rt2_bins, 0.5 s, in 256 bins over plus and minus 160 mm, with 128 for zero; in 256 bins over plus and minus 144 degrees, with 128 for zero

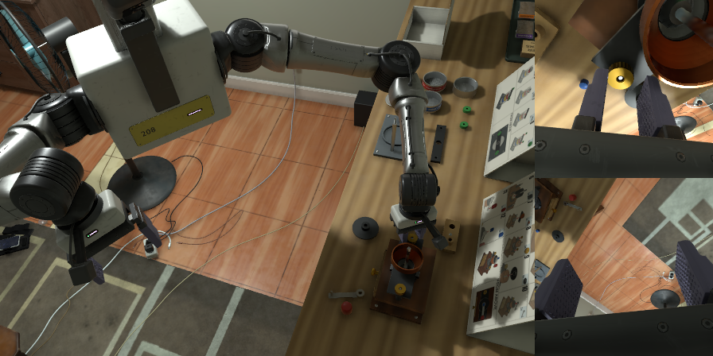R 522 -169 588, 18 19 -96, 4 -98 -18, 94. L 515 418 153, 4 -1 -100, -21 -98 0, 32. Camera 981 -41 1202, -60 17 -78, 42 90 -14

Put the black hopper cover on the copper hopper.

0 128 128 128 128 128 128 0 71 111 106 124 108 147 115
